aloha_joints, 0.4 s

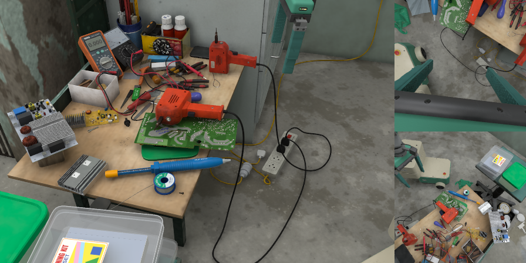R joints -23 -49 92 100 51 -93 -37, -49 -537 261, 7 -7 -99, -41 -91 4, 128. Camera 568 198 817, -34 -67 -65, -88 47 -2
[-0.398, -0.848, 1.612, 1.742, 0.885, -1.615, -0.646, 1.00]

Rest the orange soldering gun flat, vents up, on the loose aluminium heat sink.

[-0.597, -0.719, 1.737, 1.686, 0.712, -1.561, -0.180, 1.00]
